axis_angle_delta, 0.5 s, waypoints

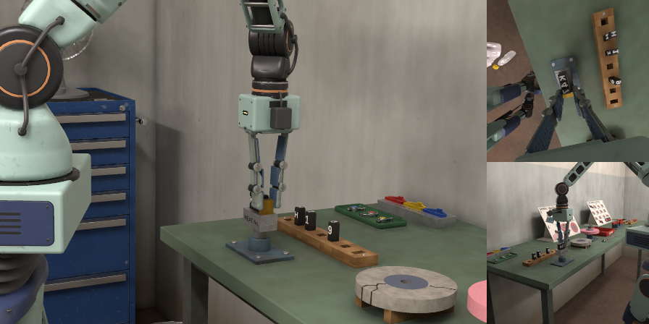R 390 316 962, 0 -1 -100, 91 42 0, 23. Base. Camera 257 -1061 1287, 6 98 -19, 100 -6 3

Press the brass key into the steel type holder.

position: 0.0 0.0 -1.1; gripper: 0.1
